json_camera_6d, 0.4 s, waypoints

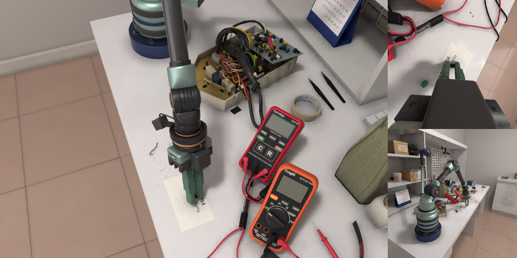R 2 140 716, 7 83 55, -75 41 -52, 12. Camera 683, 0 -59 -81
{"arm": {"position": [0.002, 0.140, 0.716], "rotation": [0.654, 0.377, -0.656, -0.753, 0.409, -0.516], "gripper": 0.012}}

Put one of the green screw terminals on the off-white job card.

{"arm": {"position": [0.002, 0.140, 0.715], "rotation": [0.654, 0.378, -0.655, -0.753, 0.409, -0.516], "gripper": 0.026}}
